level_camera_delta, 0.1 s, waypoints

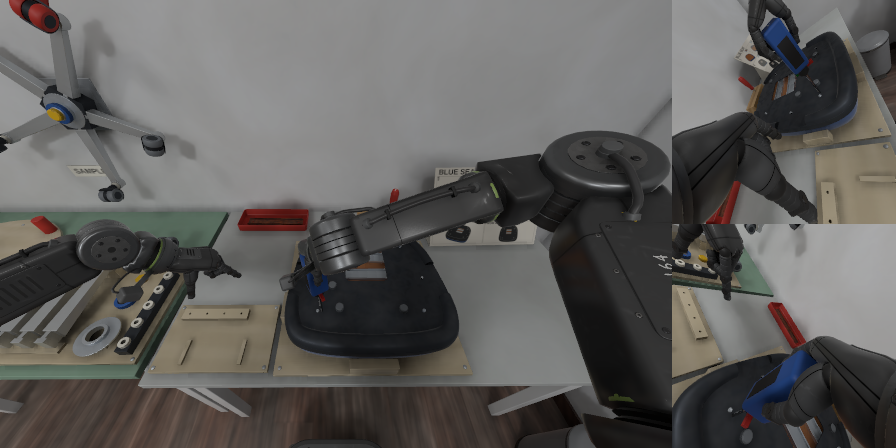R -49 396 287, 1 100 1, -46 0 89, 37, tips 13 13 104, 18 62 106, 3 62 105, -10 63 101, -23 57 92. L -266 433 280, 0 100 0, -85 0 -53, 60, tips 13 10 103, 13 -88 104, 5 -37 63, -9 -34 56, -18 -33 50. Base. Head 0 42. Camera 1443, 0 67 74, 100 0 0

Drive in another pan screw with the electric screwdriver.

R500504500500498500484t501524495i500488497m500492498r500498500l500500500 L500500501500499501501t500499500i500499500m500500500l500501499 B499501500 E502501
